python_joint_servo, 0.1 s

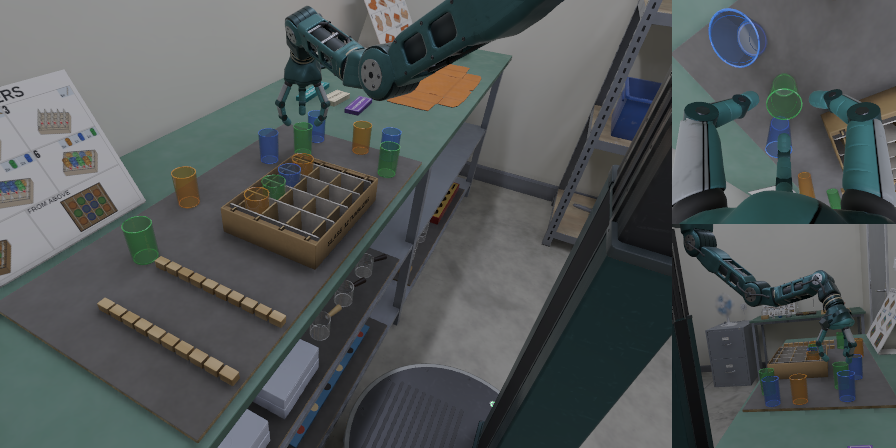R joints 24 44 57 -22 -68 -144, 598 -272 113, 0 0 -100, -54 84 0, 67, tips 0 -42 153, 36 21 152, -36 21 152. Torso joints 715. Base. Camera 57 622 569, 34 -72 -61, -88 -47 5
arm.servo_j([0.417, 0.765, 1.003, -0.392, -1.187, -2.517])
arm.gripper.move(0.067)
arm.move_thumb(0.000, -0.042, 0.153)
arm.move_index(0.036, 0.021, 0.152)
arm.move_middle(-0.036, 0.021, 0.152)
torso.move(0.715)
base.move(0.000, 0.000, 0.000)

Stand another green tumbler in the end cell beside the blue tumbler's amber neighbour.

arm.servo_j([0.415, 0.764, 0.936, -0.408, -1.125, -2.487])
arm.gripper.move(0.059)
arm.move_thumb(0.000, -0.037, 0.152)
arm.move_index(0.031, 0.017, 0.152)
arm.move_middle(-0.031, 0.018, 0.152)
